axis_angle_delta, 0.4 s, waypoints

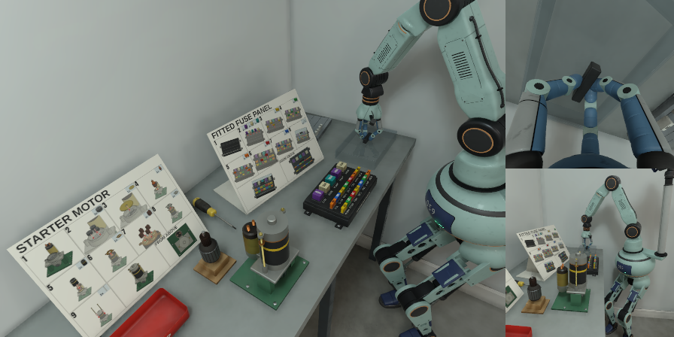R 151 -344 59, -1 0 -100, 70 -72 -1, 5, tips 0 -19 145, 6 4 144, -4 4 145. Base. Camera 687 688 774, -5 -80 -60, -99 14 -10

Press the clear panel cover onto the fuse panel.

position: 0.0 0.0 2.9; gripper: 4.0; thumb: 0.0 3.3 -2.3; index: -3.6 -2.2 -3.9; middle: 3.6 -2.3 -4.2
base: 0.0 0.0 0.0
